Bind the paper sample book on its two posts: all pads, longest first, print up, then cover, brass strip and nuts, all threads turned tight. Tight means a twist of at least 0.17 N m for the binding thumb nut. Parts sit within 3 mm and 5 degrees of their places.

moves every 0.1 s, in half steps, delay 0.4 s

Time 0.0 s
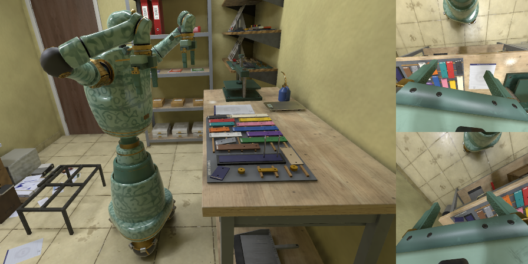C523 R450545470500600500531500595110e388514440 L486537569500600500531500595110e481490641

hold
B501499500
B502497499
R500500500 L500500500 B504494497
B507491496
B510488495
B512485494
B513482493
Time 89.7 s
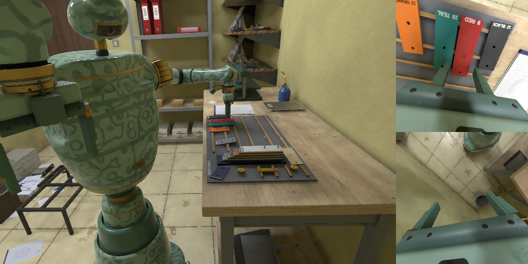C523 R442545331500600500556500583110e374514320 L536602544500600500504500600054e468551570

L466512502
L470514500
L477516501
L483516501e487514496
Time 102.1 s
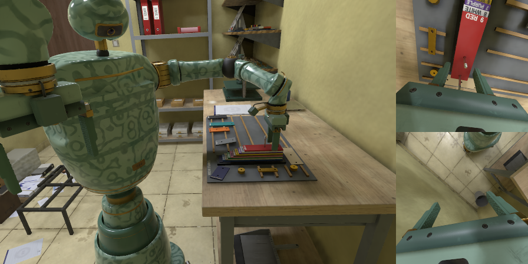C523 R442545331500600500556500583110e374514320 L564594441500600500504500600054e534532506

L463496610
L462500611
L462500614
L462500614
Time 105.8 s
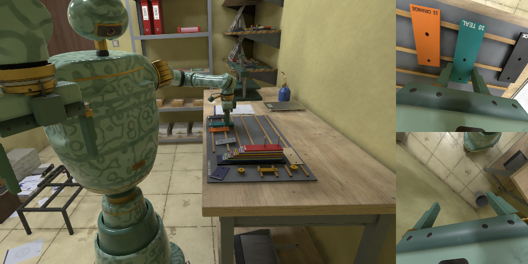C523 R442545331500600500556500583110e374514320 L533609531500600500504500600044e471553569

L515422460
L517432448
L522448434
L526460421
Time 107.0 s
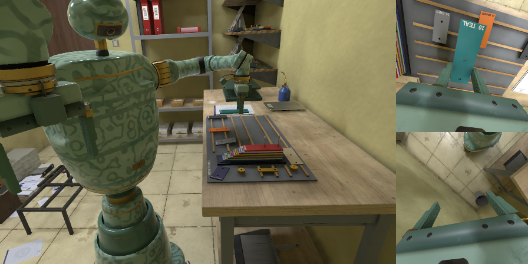C523 R442545331500600500556500583110e374514320 L545581497499600500504500600044e503535558

L534498399
L534498399
L535500402
L532502405
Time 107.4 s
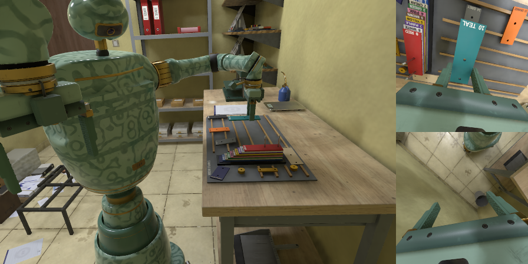C523 R442545331500600500556500583110e374514320 L552581475499600500504500600044e519531542

L527504419
L522508437
L515514460
L510516480
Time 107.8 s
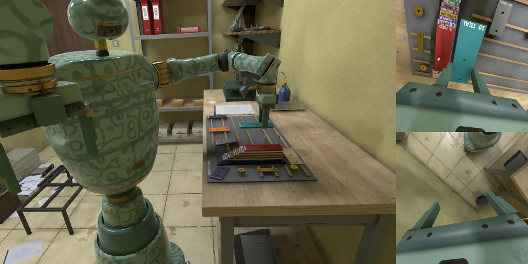C523 R442545331500600500556500583110e374514320 L559581454499600500504500600044e530528522

L505510494
hold
hold
hold
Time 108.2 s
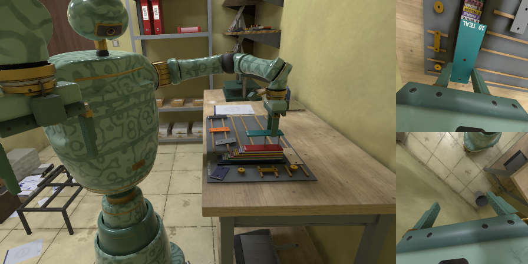C523 R442545331500600500556500583110e374514320 L563584441499600500504500600044e534528508

L500502500500502500500
L501506501
L500510503
L499510501
L499510501
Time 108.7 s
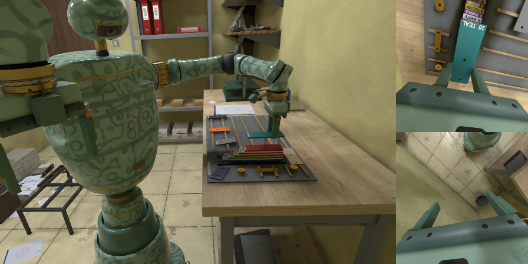C523 R442545331500600500556500583110e374514320 L564585441500600500504500600044e534529507

L500510500
L500510500
L499510501
L499498501
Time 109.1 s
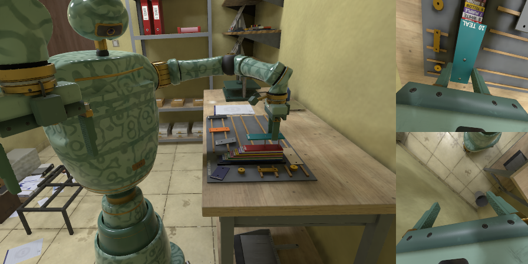C523 R442545331500600500556500583110e374514320 L564587441500600500505500600044e534530507

hold
L500498500
hold
hold
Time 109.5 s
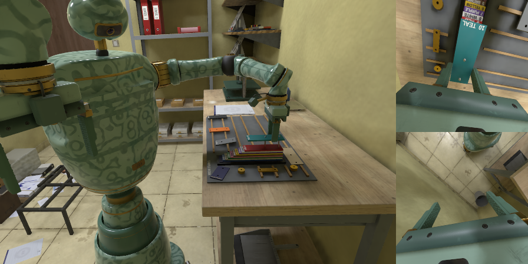C523 R442545331500600500556500583110e374514320 L564588441500600499505501600044e534530507

hold
hold
L497496500
hold
L499502501
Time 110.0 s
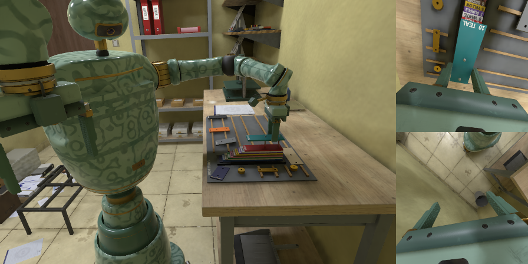C523 R442545331500600500556500583110e374514320 L564588441500600500505500600044e534530507

L500508500
L500510500
L500508500
hold
L499500501
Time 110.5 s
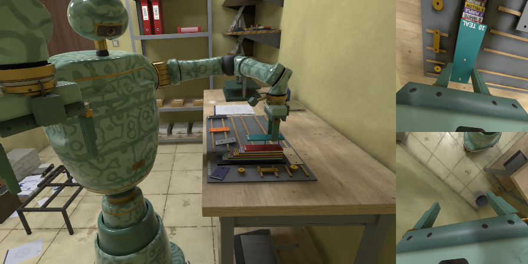C523 R442545331500600500556500583110e374514320 L564588441500600500505500600044e534530507

hold
hold
L500516500
L500534500
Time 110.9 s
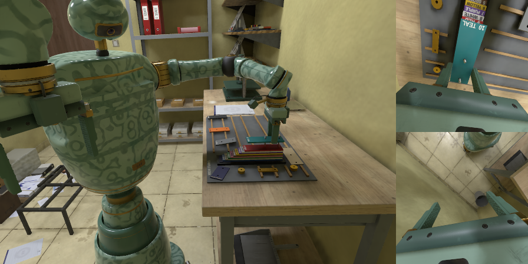C523 R442545331500600500556500583110e374514320 L564589441500600500505500600044e534531507

L497536500
L499526501
L499514501
hold
hold
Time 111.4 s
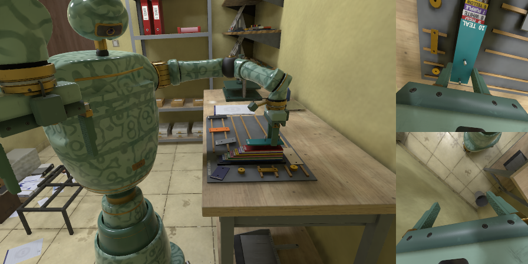C523 R442545331500600500556500583110e374514320 L564593441500600500504500600044e534533507

L500500500500500500510
hold
hold
hold
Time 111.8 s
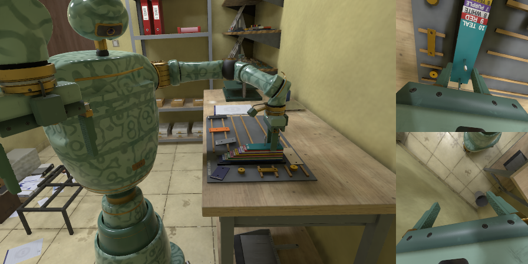C523 R442545331500600500556500583110e374514320 L564597441500600500505500600044e534535507

L497494500
L497478500
L500460500
L506446500
L510444498500504500500
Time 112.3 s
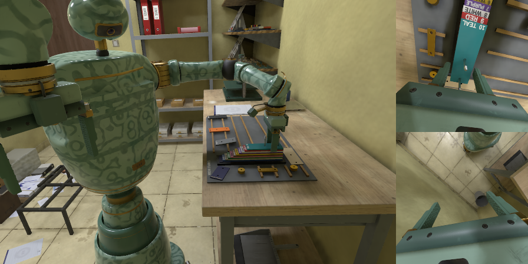C523 R442545331500600500556500583110e374514320 L564597441500600500505500600054e534535507

L517454493500520506500
L529468489502542513500
L545484486503570511500
L554496484502590507500
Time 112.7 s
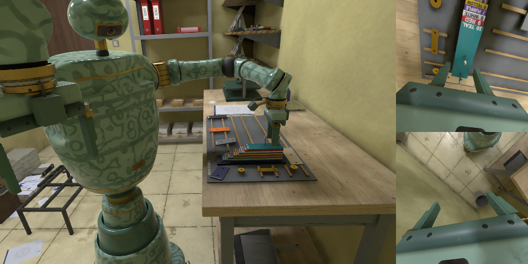C523 R442545331500600500556500583110e374514320 L564590441500600500505500600054e534531507

L554504484500600503500
L549512488500602500500
L541524491501604499500
L531534493501600499500
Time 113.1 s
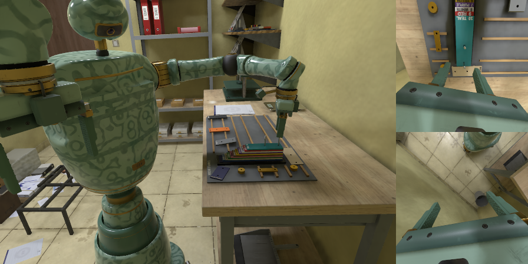C523 R442545331500600500556500583110e374514320 L570582439494600502534500594054e535530499

L521546495499582499500
L514552496499558499500
L508548500500532497500
L503536500
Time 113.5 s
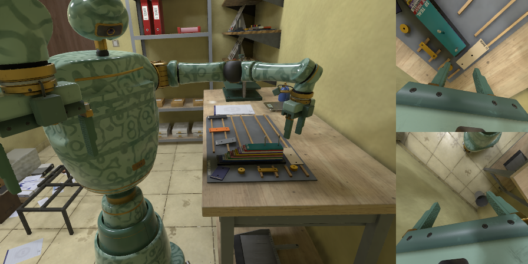C523 R442545331500600500556500583110e374514320 L581585436495600506588501547054e535535486

L500518500
hold
L499500501
L499500501500500500500
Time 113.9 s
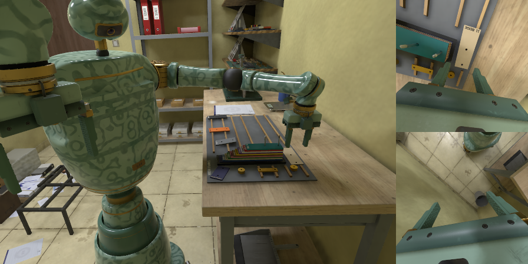C523 R442545331500600500556500583110e374514320 L584595435499600507600501503054e534542483

L499502501500500500494
L502516504
L505532510
L505540510
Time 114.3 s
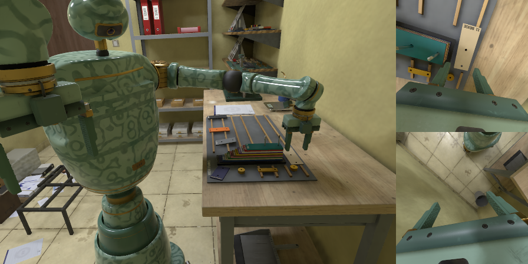C523 R442545331500600500556500583110e374514320 L584597435500600507600500503054e534543483

L502540507500502500500
L500532503
L499520501
L499510501
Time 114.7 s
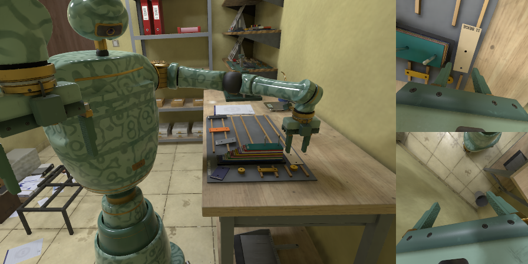C523 R442545331500600500556500583110e374514320 L585601436500600507600500503048e534545483

hold
hold
L500498500
hold
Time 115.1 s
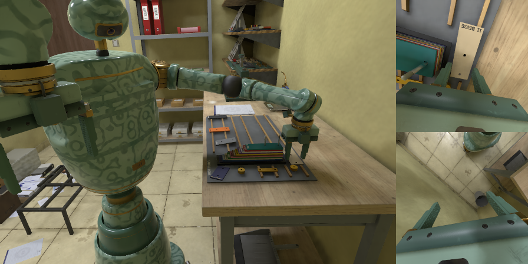C523 R442545331500600500556500583110e374514320 L585607437499600507600500502048e533548482

hold
L500504500
L500506500
L499506501
hold
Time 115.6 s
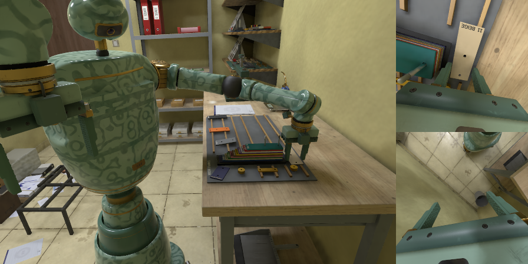C523 R442545331500600500556500583110e374514320 L585608437500600507600500502048e533549483

hold
L500498500
hold
L500498500500500500487
